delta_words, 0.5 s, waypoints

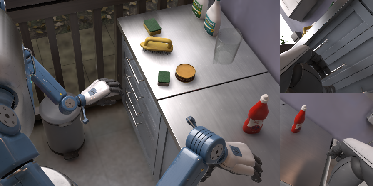R 321 1117 615, 0 100 0, 96 0 27, 136, tips 21 -15 175, 30 148 177, 6 149 178, -18 150 173, -40 147 146. L -65 1565 1291, 59 70 40, -59 71 -39, 36, tips 21 -38 177, 30 -95 178, 6 -95 178, -18 -95 173, -39 -99 155. Camera 1748, 3 76 65, 100 -4 0

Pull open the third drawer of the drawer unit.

R right 0 L down 108 away 12 tipaway 4 cw 4 tipright 5 open 1t500500500i500500500m500500500r500500500l500500500
